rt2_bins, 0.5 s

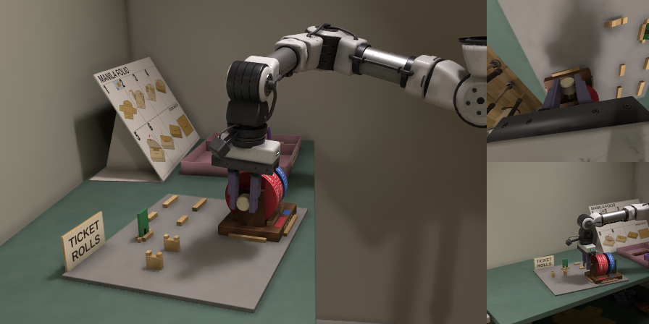R 642 258 87, 8 -6 -99, 100 5 8, 26. Camera 332 1039 429, 35 -89 -30, -93 -36 -2

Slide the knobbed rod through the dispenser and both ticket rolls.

0 128 127 128 126 174 129 210
